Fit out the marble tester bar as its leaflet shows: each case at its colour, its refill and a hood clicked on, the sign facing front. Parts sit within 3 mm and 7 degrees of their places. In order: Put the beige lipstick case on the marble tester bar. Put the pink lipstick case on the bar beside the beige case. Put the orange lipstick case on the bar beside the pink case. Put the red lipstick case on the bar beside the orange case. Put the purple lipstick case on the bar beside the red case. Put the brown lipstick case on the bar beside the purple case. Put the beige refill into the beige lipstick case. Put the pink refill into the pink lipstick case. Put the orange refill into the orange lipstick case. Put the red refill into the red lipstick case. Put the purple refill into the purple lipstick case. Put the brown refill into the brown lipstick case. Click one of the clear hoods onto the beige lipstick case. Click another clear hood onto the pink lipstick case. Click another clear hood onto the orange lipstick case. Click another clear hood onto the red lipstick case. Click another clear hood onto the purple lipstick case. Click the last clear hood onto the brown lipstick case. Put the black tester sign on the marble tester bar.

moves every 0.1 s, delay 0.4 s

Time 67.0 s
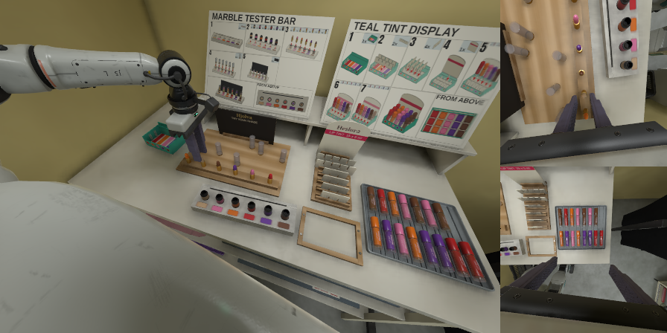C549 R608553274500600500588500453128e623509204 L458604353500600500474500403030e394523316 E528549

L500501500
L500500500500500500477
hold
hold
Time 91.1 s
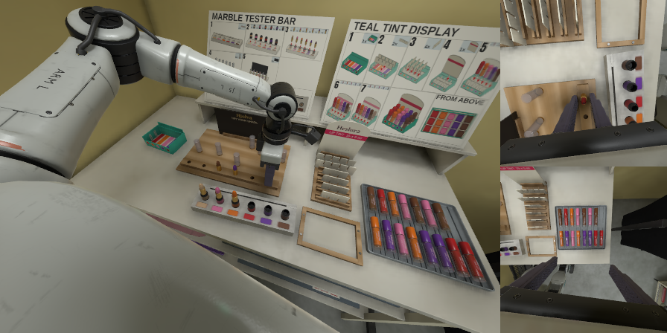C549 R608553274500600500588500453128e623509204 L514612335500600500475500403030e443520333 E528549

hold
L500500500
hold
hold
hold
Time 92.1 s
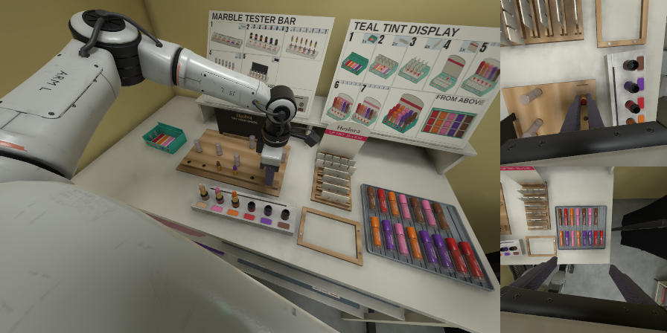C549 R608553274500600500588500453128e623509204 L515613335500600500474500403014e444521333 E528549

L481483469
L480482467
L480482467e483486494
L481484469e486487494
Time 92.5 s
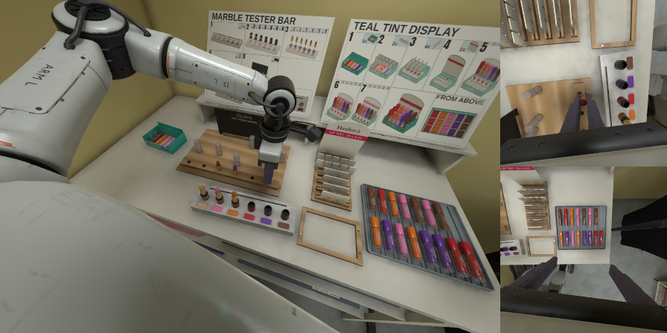C549 R608553274500600500588500453128e623509204 L512606331500600500474500403014e441518333 E528549

L485493476e492492496
L490502484e496499499
L495507492
L499507498
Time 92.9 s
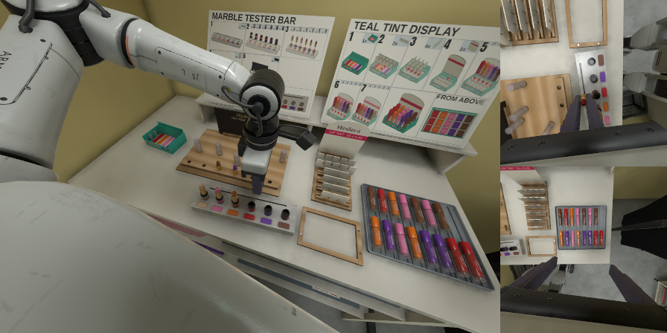C549 R608552274500600500588500453128e623509204 L503598316501600501474501403014e433512330 E528549

L500504500
hold
hold
hold
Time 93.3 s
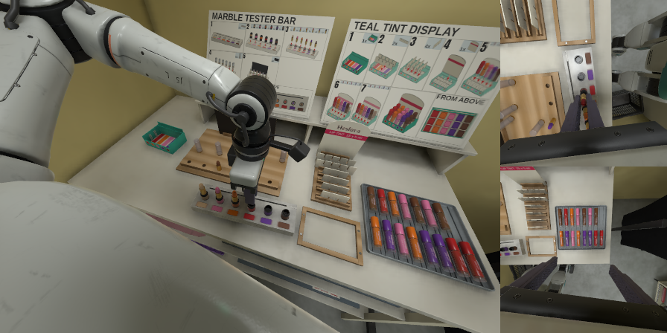C549 R608552274500600500588500453128e623509204 L500599310500600500475500403014e430511330 E528549

hold
L500501500
L500503499
L500507499
L500508499
L500505500
hold
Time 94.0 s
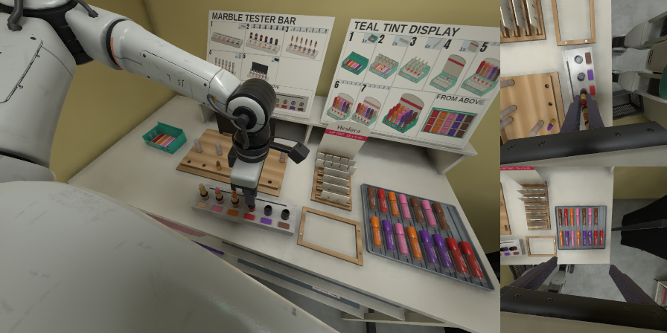C549 R608552274500600500588500453128e623509204 L500600310500600500475500403014e430512330 E528549

hold
L500505500
L500510500
L500510500
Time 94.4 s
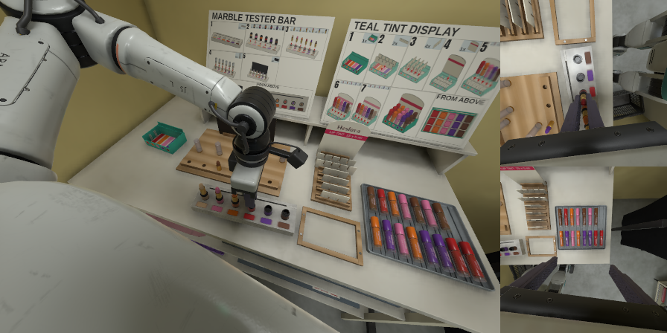C549 R608552274500600500588500453128e623509204 L500603310500600500474500403014e431513330 E528549

L500509500
L500506500
L500501500
hold
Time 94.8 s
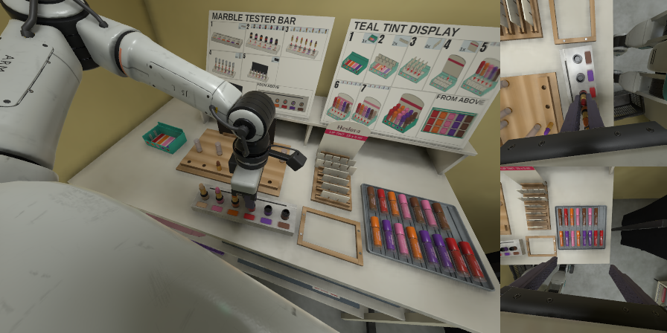C549 R608552274500600500588500453128e623509204 L500604310500600500474500403014e431514331 E528549

L500501500
hold
hold
L500501500500500500516
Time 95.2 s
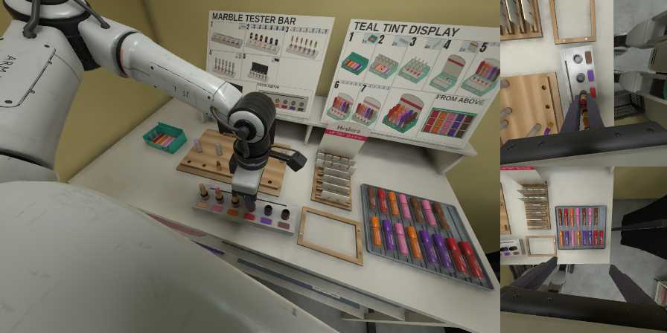C549 R608553274500600500588500453128e623509204 L500604310500600500475500403014e431514331 E528549

hold
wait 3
L500500500
L500498500
L500488500
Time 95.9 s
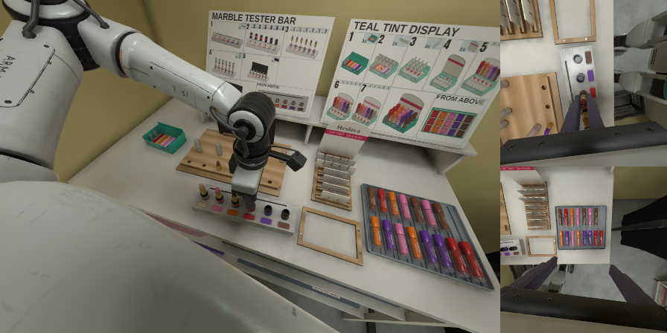C549 R608552274500600500588500453128e623509204 L500604310500600500475500403020e431514331 E528549

L500477501
L498467504
L496463510e486484492
L491474523e481491493
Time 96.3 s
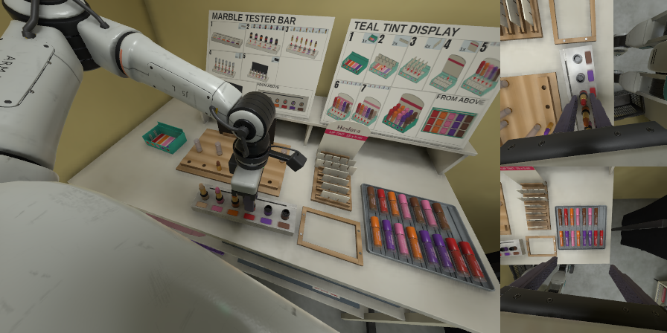C549 R608552274500600500588500453128e623509204 L500602310500600500475500403030e431513330 E528549

L486489535e479503495
L484503540e480509497
L484510541
L484512541
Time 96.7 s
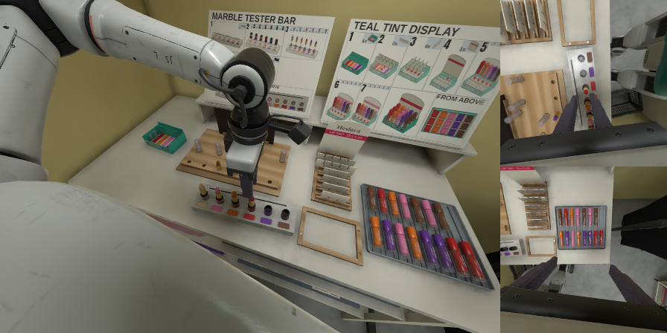C549 R608553274500600500588500453128e623509204 L498589316500600500474500403030e424508327 E528549

L484513539
L487516531
L492517521
L496515510
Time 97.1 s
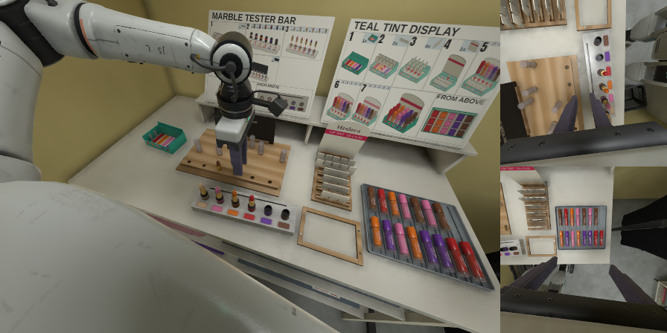C549 R608552274500600500588500453128e623509204 L491591331500600499474499403030e418512326 E528549

L499511503
L500506500
hold
hold
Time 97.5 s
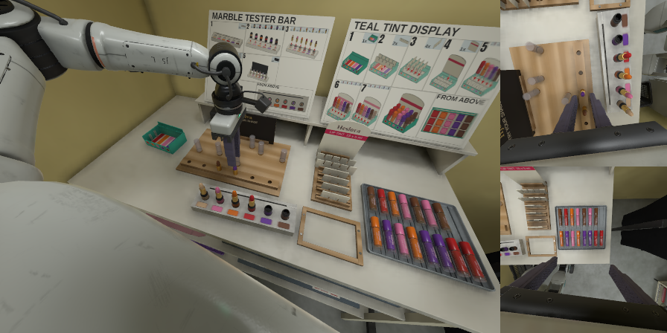C549 R608552274500600500588500453128e623509204 L486598343500600499475499403030e415517327 E528549

hold
hold
L500507500
L500516500
L500523500
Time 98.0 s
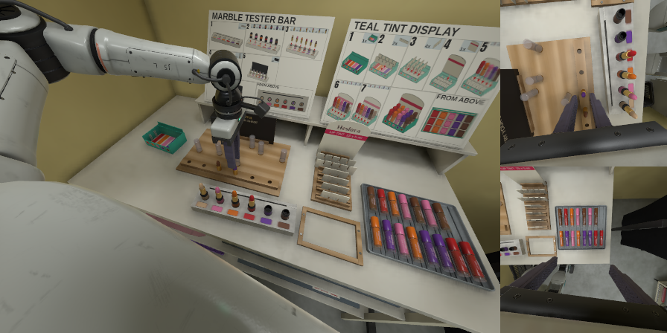C549 R608552274500600500588500453128e623509204 L486600343500600500474500403030e415518327 E528549

L500525500e505506503
L500521500
L500514500
L500507500
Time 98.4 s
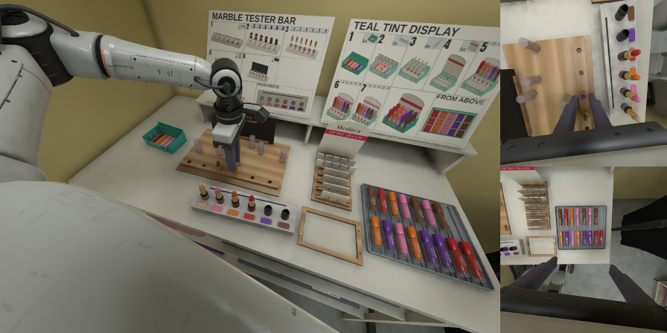C549 R608552274500600500588500453128e623509204 L486605343500600500474500403030e415519327 E528549

hold
hold
L500500500500500500477
hold
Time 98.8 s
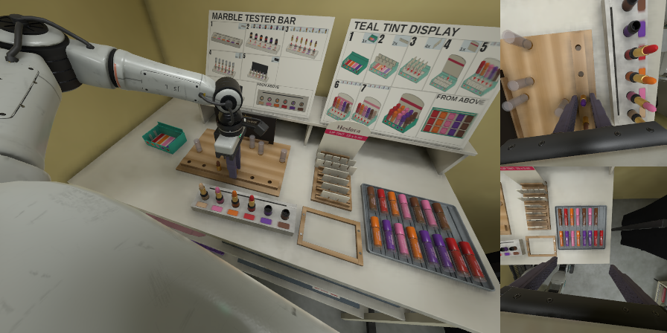C549 R608552274500600500588500453128e623509204 L486613343500600500475500403030e417522328 E528549

hold
hold
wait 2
L500498500
L500491500
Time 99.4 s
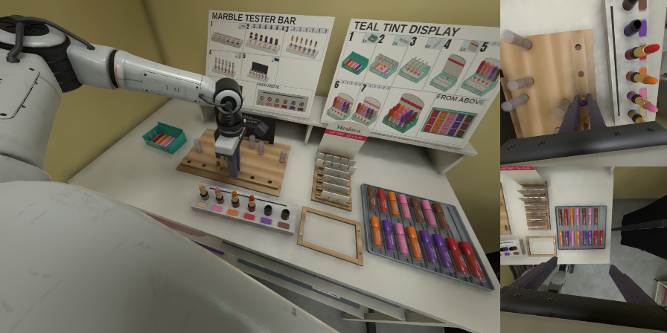C549 R608552274500600500588500453128e623509204 L486613343500600500475500403014e417522329 E528549

L501481499
L503471495
L507465490
L514469480
L520478470e516485502
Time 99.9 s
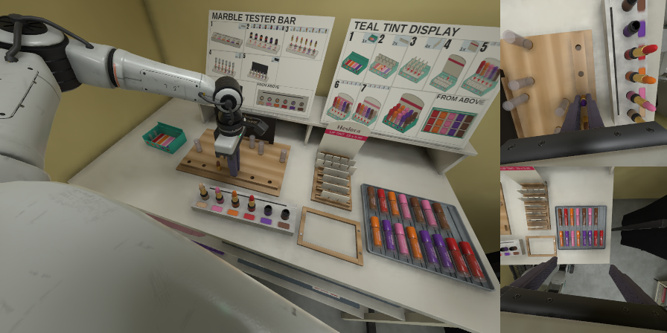C549 R608552274500600500588500453128e623509204 L486611343500600500475500403014e416521328 E528549

L524487465e520485503
L526493463
L526495463
L526495462
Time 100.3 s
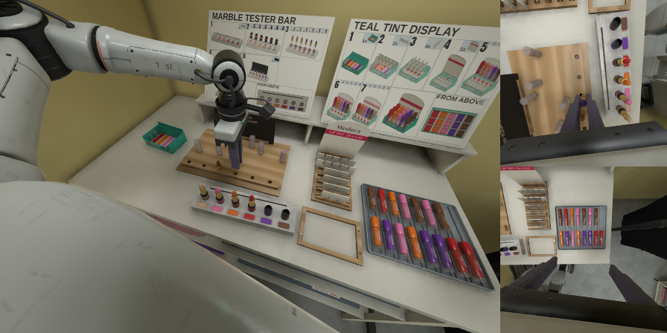C549 R608552274500600500588500453128e623509204 L490598338500600500475500403014e417516327 E528549

L526497463
L524501466
L516511476e523498501
L508519488
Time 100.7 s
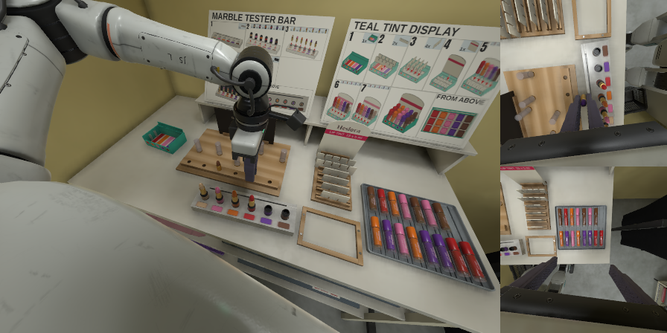C549 R608552274500600500588500453128e623509204 L501593322499600500475500403014e428511329 E528549

L502516496
L500510500
hold
hold
